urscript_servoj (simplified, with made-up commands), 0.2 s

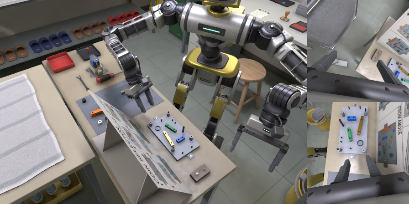R joints 61 50 -61 108 -94 75 -26, 445 -128 90, 10 47 -88, 98 -21 0, 43. L joints 69 55 -52 97 -114 87 28, 552 300 181, 47 -5 -88, -11 -99 0, 110. Torso joints 365. Base. Camera 1008 202 803, -61 -33 -73, -47 88 0
right: servoj([1.0577, 0.8675, -1.0652, 1.8848, -1.6330, 1.3089, -0.4612])
right: rq_move(156)
left: servoj([1.2083, 0.9554, -0.9114, 1.6989, -1.9813, 1.5170, 0.4950])
left: rq_move(0)
set_torso([0.365])
set_base([0.000, 0.000, 0.0000])

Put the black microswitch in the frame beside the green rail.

right: servoj([1.0057, 0.9984, -1.0072, 1.8395, -1.5158, 1.2869, -0.6606])
set_base([0.000, 0.000, -0.0001])
